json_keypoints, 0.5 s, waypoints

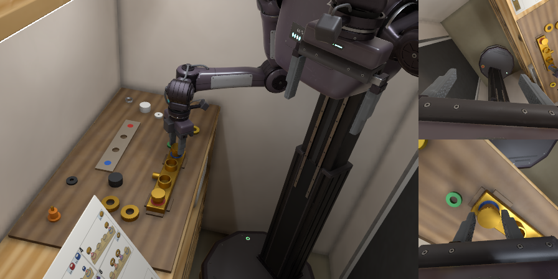R 310 -267 70, 0 0 -100, -1 100 0, 45. L 354 229 532, 0 0 -100, 19 -98 0, 110. Base. Camera 786 507 809, -49 -62 -61, -83 54 11
{"right": {"points": [310.0, -266.4, 190.2, 309.9, -299.2, 70.2, 309.3, -234.4, 70.1]}, "left": {"points": [354.0, 229.3, 651.8, 366.8, 165.7, 531.8, 341.4, 293.2, 531.9]}, "base": [0.0, 0.0, 0.000]}

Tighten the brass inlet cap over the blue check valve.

{"right": {"points": [310.2, -265.8, 189.9, 316.6, -288.8, 70.0, 303.0, -244.0, 69.8]}, "left": {"points": [353.7, 229.3, 651.7, 366.4, 165.9, 531.5, 341.1, 293.4, 531.8]}}
